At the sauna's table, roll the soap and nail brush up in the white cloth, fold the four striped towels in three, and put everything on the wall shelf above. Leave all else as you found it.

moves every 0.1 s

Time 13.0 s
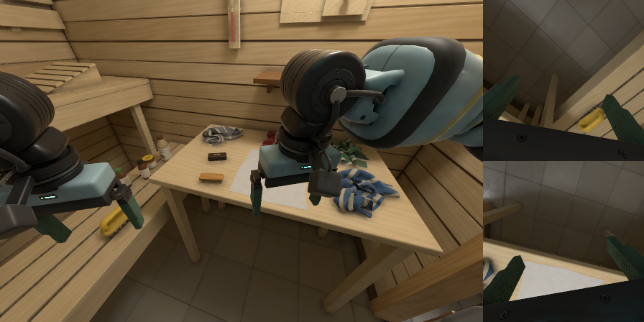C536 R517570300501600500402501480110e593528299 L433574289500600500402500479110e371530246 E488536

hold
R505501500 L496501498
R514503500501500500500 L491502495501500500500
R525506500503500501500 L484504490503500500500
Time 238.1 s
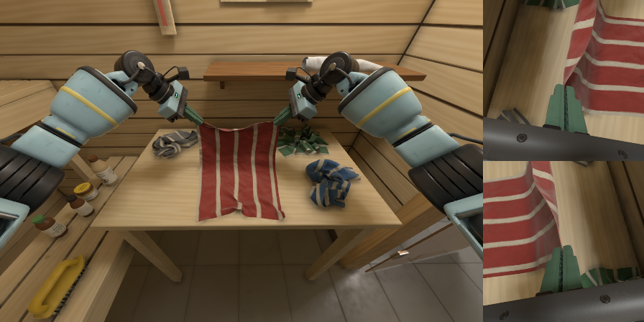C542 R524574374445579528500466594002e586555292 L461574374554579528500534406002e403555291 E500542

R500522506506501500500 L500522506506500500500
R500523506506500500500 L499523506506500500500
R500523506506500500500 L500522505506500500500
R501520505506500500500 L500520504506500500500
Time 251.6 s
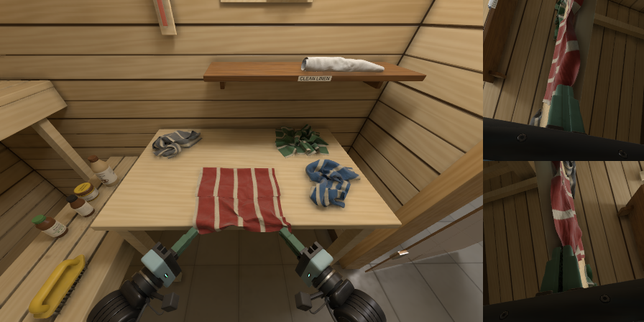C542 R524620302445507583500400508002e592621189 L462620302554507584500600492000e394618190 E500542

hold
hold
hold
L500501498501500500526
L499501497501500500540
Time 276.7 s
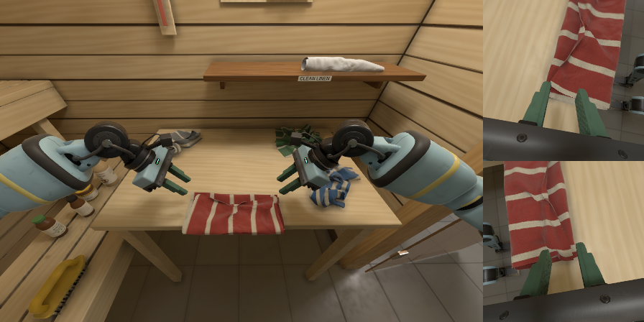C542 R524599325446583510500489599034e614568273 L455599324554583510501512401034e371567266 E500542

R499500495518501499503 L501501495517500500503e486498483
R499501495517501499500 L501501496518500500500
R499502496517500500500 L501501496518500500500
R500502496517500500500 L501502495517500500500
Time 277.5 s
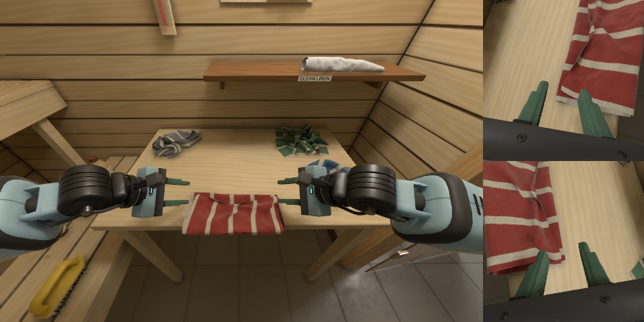C542 R523600320446567550500440580041e623572261 L456600320554567551501560420041e361569251 E500542

R499503494518500499503 L501503493518500500503
R499503493518500500500 L501503492518500500500
R500503492518500500500 L501503491517500500500
R499502492514500500500 L500502492514500500500
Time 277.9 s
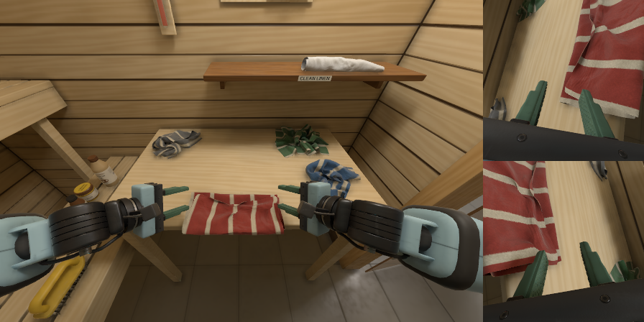C542 R523602317446552566500421562044e625578254 L457602316554551566501579439044e359573243 E500542

R499501494509500500500e498520486 L500501494509500500500
R500501496506500500500e496523485 L500501496506500500500
R496501494506499500503e491533482 L504501495506501500503e502513493
R494500493506498500500e483545475 L506500494506501500500e507528487
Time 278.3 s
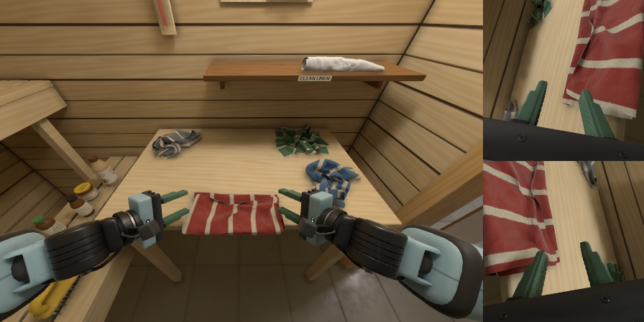C542 R522601314445544571500415552047e624589248 L457602314555543572500586448046e359577239 E500542

R499502495505500500500e477552465 L501501495506500500500e510538477
R503503494506501500500e470554455 L499502494506499500500e514543469
R503504490508501500500e460556446 L499503491507499500500e520548461
R503506488508501499500e455550442 L499504489509499500500e525547456
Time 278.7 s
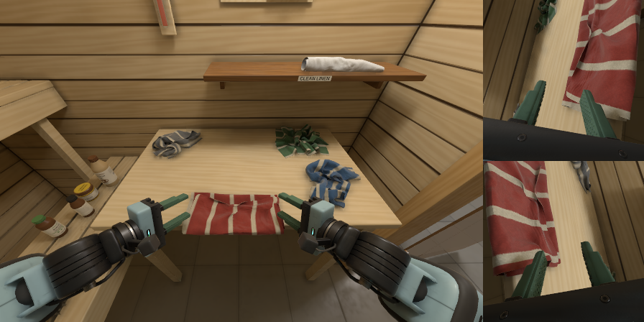C542 R522602311444536575500410543047e611612229 L458602311555536575500590457047e365595227 E500542

R502506488508501499503e457537445 L498504488509499500503e526541455
R500506486511500500505e458527442 L499505486511500500504e532538448
R500509481514500500500e461516433 L500508481514500500500e539534437
R500511478517501499500e472504434 L500510478517499500503e539523434
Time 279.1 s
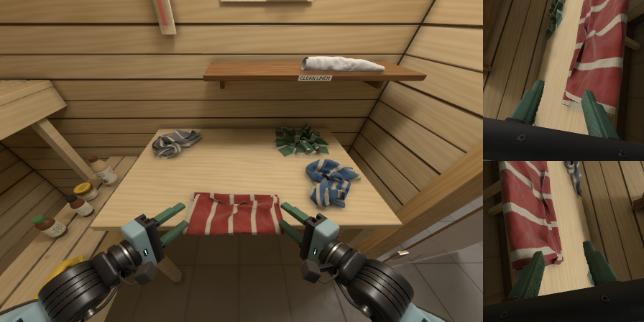C542 R522604305445523580500404528052e594624204 L458605304555523580500596472051e378611204 E500542

R500511478518501499500e486494444 L500511478518499500500e531510443
R499513482517500499505e496490459 L500514483517499501503e520501458
R500515487516499500500e503489473 L500516487516499501500e512497473
R500520491516499500500e508490485 L500520490515500500500
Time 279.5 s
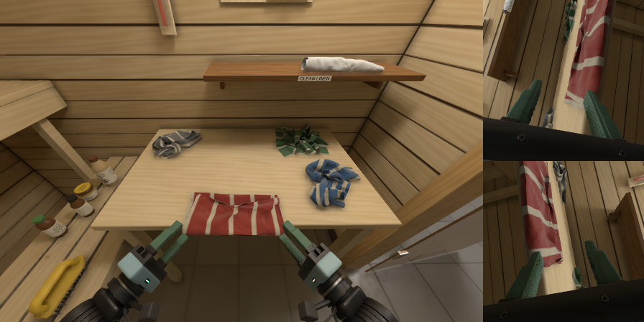C542 R522610297445503584500400503057e591620185 L457610297554502584500600497057e388613185 E500542

R501526492515500500500e513493496 L498526492514500500500
R502527494512500500504 L497527494512500500504e496499502
R502523496509500500500 L498523497510500500500e493499509
R501514499506500500500 L498514499506500500500
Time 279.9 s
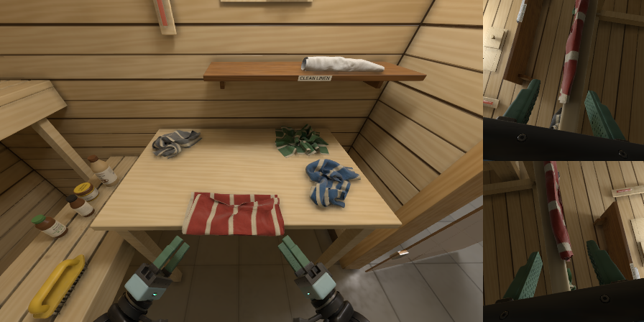C542 R523621294446488583499401485061e596618185 L457621294554487583500599516061e387612185 E500542

R500506500 L499507499
hold
hold
L500499501
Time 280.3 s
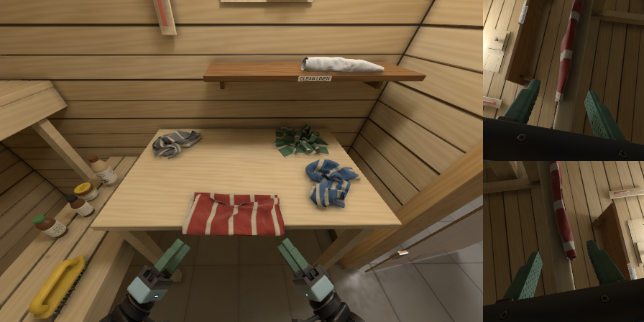C542 R523622294446486583500402483061e597618186 L456623294554485583500598517061e386612185 E500542

hold
hold
L500499501
hold
hold
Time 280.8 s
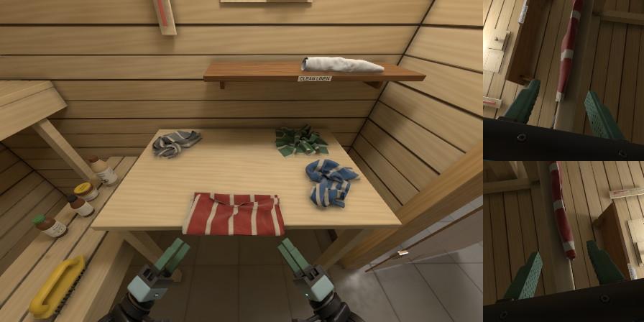C542 R523622294446486583500401483061e596618186 L456622294554486583500598517061e386612186 E500542

hold
R497498510497500500491e499504508 L503498509497500500491
R494497518494500501482 L506497518494500500482e502508514
R493497519493500501500 L506497519493500500500
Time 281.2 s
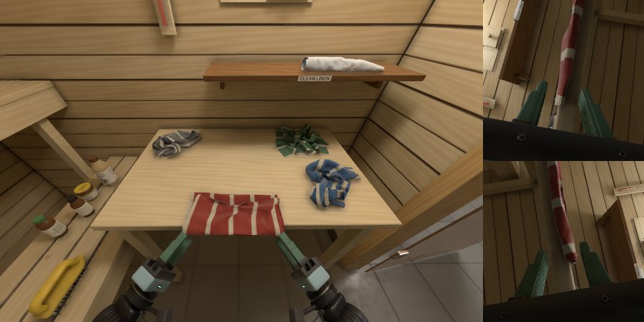C542 R521621299446490583500401488043e595619189 L458621299554490584500599512043e387614188 E500542

R495498514493500500492 L505498514493501500492
R497497508495499500500 L504497508495500500500
R497498505496499500488 L503497505496500500488
R499499503496500500500 L502498503496500500500
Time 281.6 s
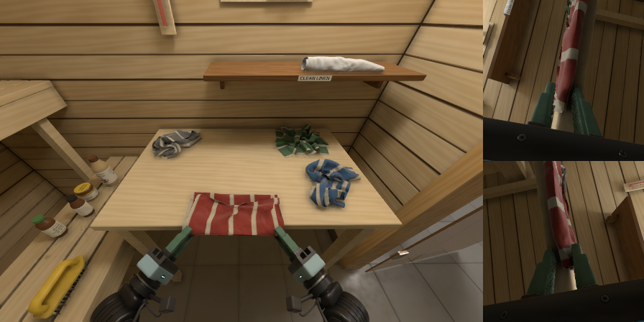C542 R520620303445496583500400496023e590622191 L459620302554496584500600504023e389616191 E500542

R499498502497501500477e487503494 L501498502496500500477
R499498500497500500500e488502494 L500498501
L500499501498500500500
L500500501
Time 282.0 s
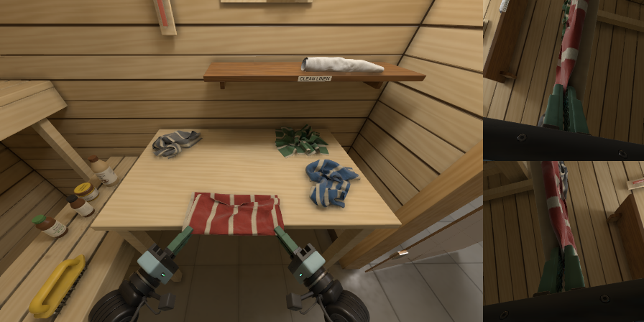C542 R520619303445498584501400498006e586623189 L460620303554500584500600500004e391617191 E500542

hold
R500502500
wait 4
L500500499
L500501499
hold
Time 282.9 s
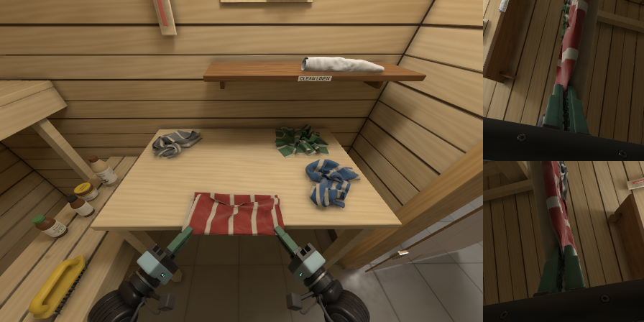C542 R520619303445498584501400499005e586623189 L460620303554500584500600500004e391617191 E500542

hold
hold
R500499499497500500500 L500496499499500500500
R500495498495500499500 L500491498497500500500
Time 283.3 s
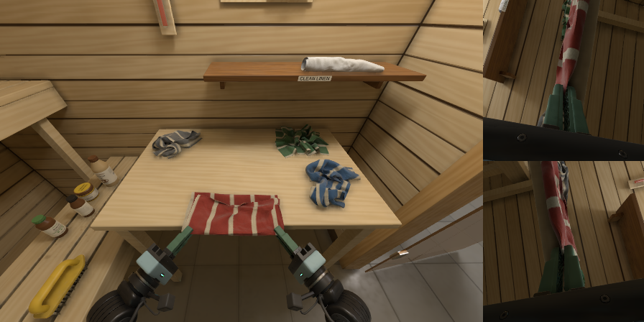C542 R520619303445501584500400501005e585623189 L460619302554501584500600499004e391617190 E500542

R500488498494500499500 L500484498495500499500
R500482499493500500500 L500480499494500499500e515507494
R501480502489501500500 L501478503490500500500e522512499
R501480507486501500500 L501478507486501500500e525515511
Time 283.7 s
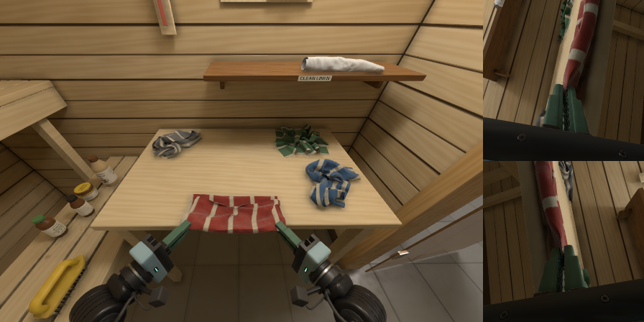C542 R520611303446512583500401514005e574626186 L460610303554511583501599487004e397620189 E500542

R501479513484500500500 L500477513485500500500e522517527
R501479518483500500500 L501477517484500500500e517517543
R501477521483500500500 L501476520483500500500e512514558
R501475522483500500500 L501475521483501500500e507508568
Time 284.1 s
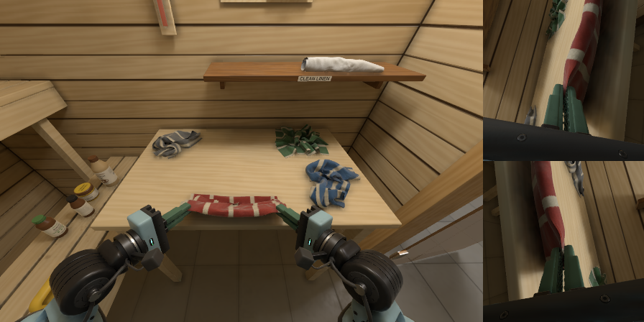C542 R520601311445531578500407537005e561631205 L460600311555530578501593464004e405627206 E500542

R501473520484500500500 L501474520485501501500e498498572
R501470518486500500500 L501471519486500501500e493489572
R502467516490500500500 L501467516490500500500
R502463515493500500500e502483562 L502463514493500500500
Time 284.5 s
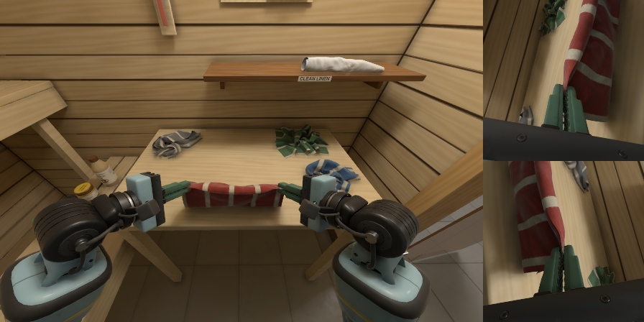C542 R521588319445545571500415553005e557629235 L460587318555543572501586448004e404623235 E500542

R502460514495500500500e519477563 L503461513495500500500
R502457514495500500500e533469563 L503458513495500500500
R503456514496500500500e538461559 L503456513495500500500
R503454514496500501500e537454554 L503454513496501501500
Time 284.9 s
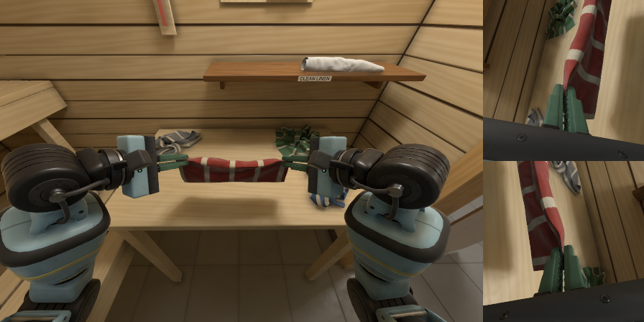C542 R522569325446550568499419559005e569616262 L462568324554548569501581442004e406612260 E500542

R503454514496500501500e535449548 L503454513496501500500e492454547
R503453515496500501500e533445542 L503455514496500500500e477445540
R503454516496499500500e530443534 L502456515496500500500e481445533
R503456516496499500500e528442527 L502457516496500500500e489448528
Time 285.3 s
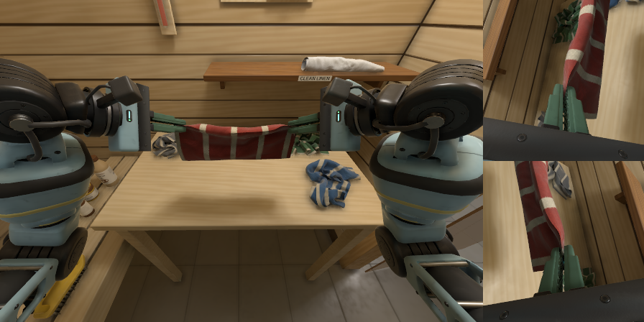C542 R523550332446554564499423564005e583593280 L463549331555553565500578437004e401590278 E500542

R502458518e527444519 L502458518e494453522
R502459520500500501500e518451514 L501459519
R502459521 L502459520501500499500
R502460522 L502460522
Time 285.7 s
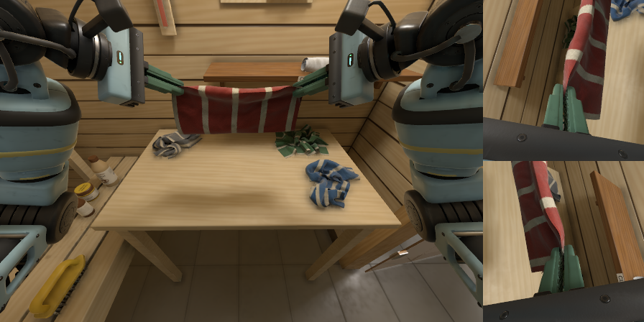C542 R524535339446555564500424565005e590571288 L464534338555553565500577436004e401572287 E500542

R502461524501500500500 L501461524501500500500
R502462525502500500500 L502461524501500500500
R502462525 L502461525502500500500
R501462526e485466508 L502461526e516465509
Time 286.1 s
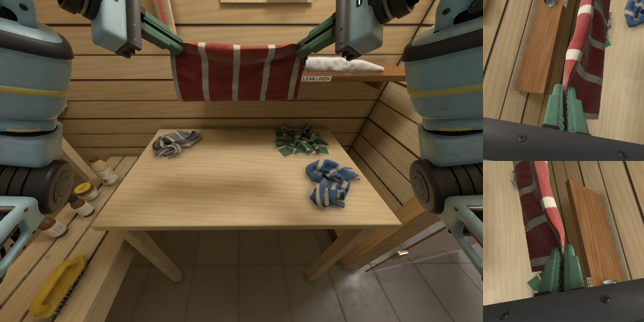C542 R525516352446554564499423564005e586556292 L464515350555552565500578437004e406556292 E500542

R501463527501500501500e483465507 L501462527
R501465527 L501464527501499500500
R501471523502500500500 L501470522
R501480516 L500480516
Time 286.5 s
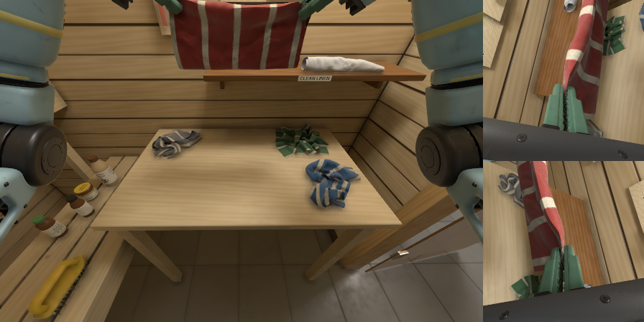C542 R525502362445553565499422563005e579540294 L465500360554552566500578438004e413540294 E500542

R501490509 L500490509501500500500
hold
hold
hold
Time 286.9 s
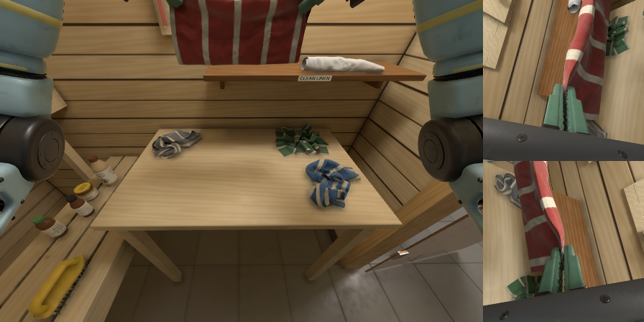C542 R526500364446552565499422562005e578538294 L465499362554552566500579439004e414537294 E500542

hold
R500500500
hold
B503499500
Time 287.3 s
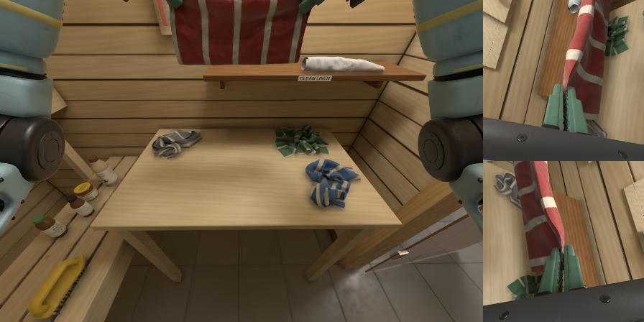C542 R526500364446552566500422562005e578538294 L465499362554551566500579439004e414537294 E500542

B513496500
B527492500
B540487501
B550484501
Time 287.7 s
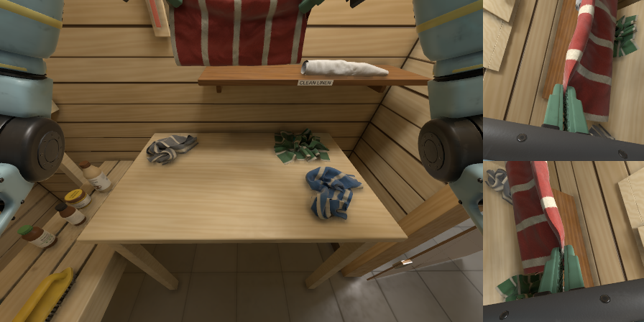C542 R526500364446552566500422562005e577538292 L465499362554551566500579439004e413537292 E500542

B554483501
B554483500
B548485500
B538488500
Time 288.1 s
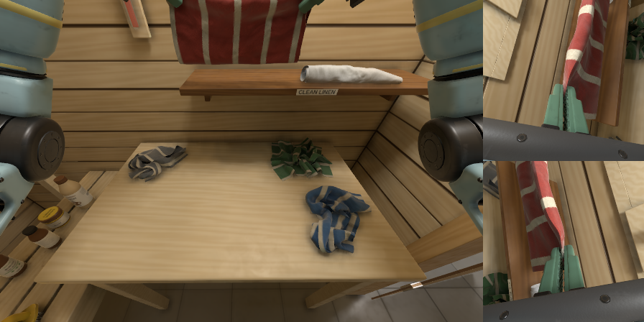C542 R526501364445553565500422562005e577537291 L465499362554552566500579438004e413537291 E500542

B524493501
B510497501
hold
hold
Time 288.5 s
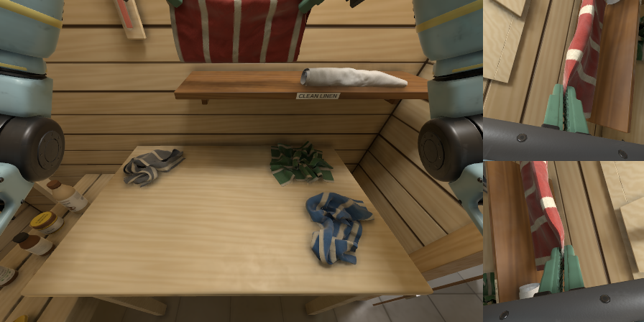C542 R526500364445552565499422562005e578538295 L465499362554551566500579439004e414537294 E500542

hold
hold
hold
hold
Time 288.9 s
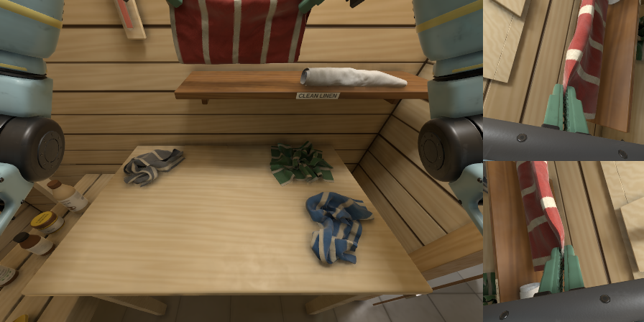C542 R526500364446552565500422562005e578538294 L465499362554552566500579438004e414537294 E500542

hold
R501500507 L501501508
R501501516 L501502518
R501502525 L502504528
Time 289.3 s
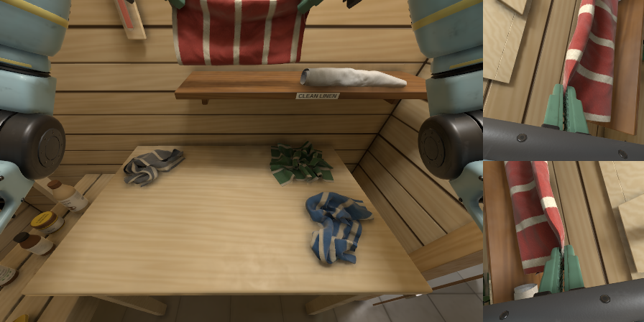C542 R526501368445553565499422562005e577536294 L465499367555552566500579438004e415536294 E500542

R501503530 L502504533
R501504530 L502505533
R501505528 L501505530
R501505525 L501506527
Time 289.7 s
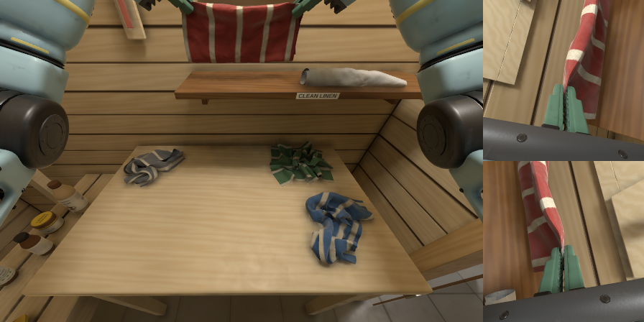C542 R526502381446553565499422562005e572530294 L466502381555552566500579438004e420530294 E500542

R501506522501501500500 L501507523
R500506518 L500508520
R500507517 L500508517
R500508515 L499509515
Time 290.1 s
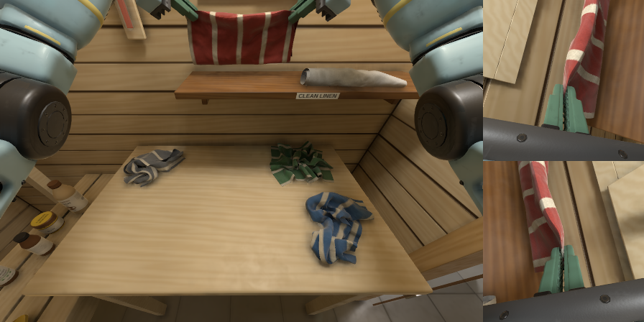C542 R527505389446552566500421562005e568526294 L466505389555552566500579438004e425525293 E500542

R499511513 L500510514
R500511511 L500510512
R500511508 L500510508
R500511504 L500511504
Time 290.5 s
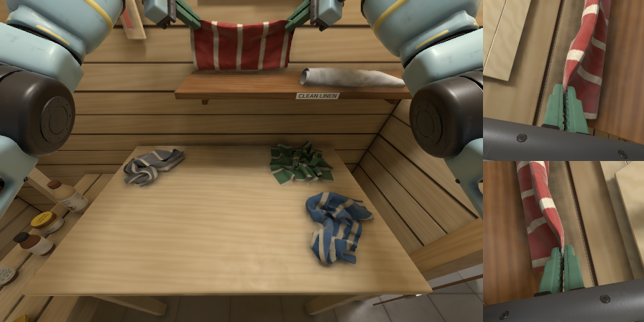C542 R527510393446552566500421562005e565525294 L466510393554552566500579439004e428523293 E500542

R500512502 L500512501
R501512500 L500512499
R501512497 L500512498
R501510496 L500510496
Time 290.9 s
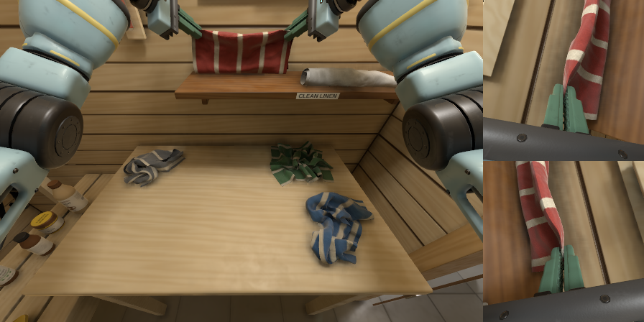C542 R527515393446552566500421562005e568531295 L466515393554552566500579439004e425530295 E500542

R500507496 L500507496
L499504497
hold
R500500500
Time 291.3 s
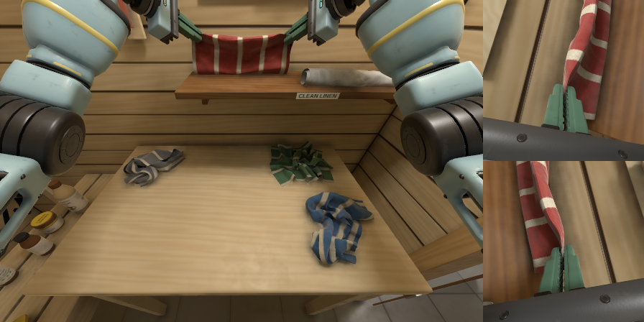C542 R527516392446552566500421562005e570534295 L466516392554552566500579439004e423534295 E500542

hold
L501500500
R500501497 L501501498
R501502493 L500502494
R502504489501500501500e508520501 L499504489e493518502
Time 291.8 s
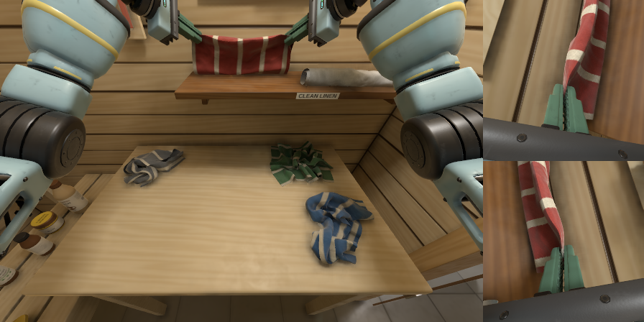C542 R527517390446552567500421561005e571537295 L466517390554552566500579439004e422536295 E500542

R501506484 L500506484501500500500
R501509481 L499509481
R501510480500499500500 L499511480501501500500
R500511481501499500500 L500512481
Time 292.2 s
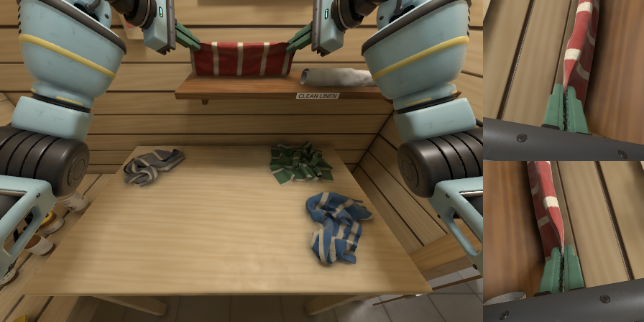C542 R527521382445550567500420560005e577548295 L466521382555550567500580440004e417547295 E500542

R500512481501500500500 L501513482501501500500
R501514482501500500500 L500514482501500500500
R500515483501500500500 L500515483501500500500
R500515485502500500500 L500515485501500500500
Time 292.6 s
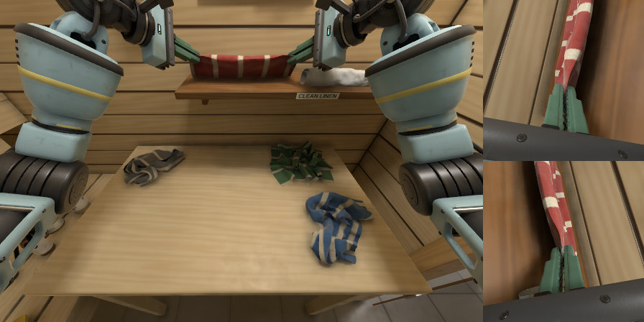C542 R527527374445549568500419558005e582558293 L466527374555549568500581442004e411557294 E500542

R500514487 L500514486502500500500e493521495
R500513488502500500500 L500513487e494520495
R500512489502500500500 L500512489502500500500
R501511490502500500500 L500511491502500500500
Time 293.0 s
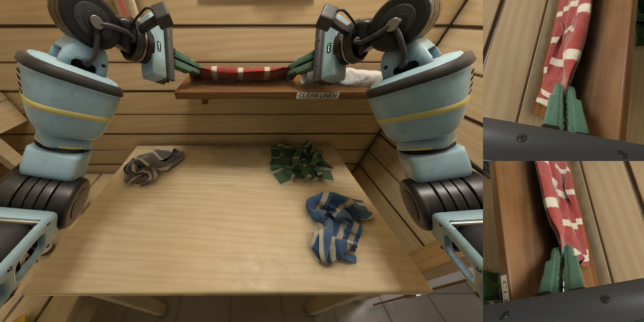C542 R527532369445546570501417556005e586565291 L466532369554547570500583445004e408565291 E500542

R500509491502500500500 L500510491502501500500
R500509493502500500500 L500509493502501500500
R500507496 L500506495
R500504498501500500500 L500504497501500500500
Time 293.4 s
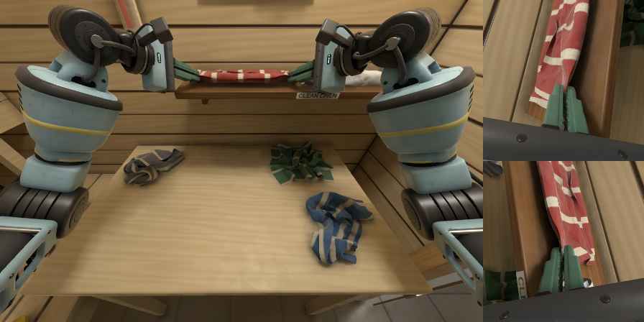C542 R527536366445544571501415553004e589570289 L466535366555545571500585447004e406570289 E500542

hold
hold
R500500500
hold
R500500500500500500514 L500500500500500500515
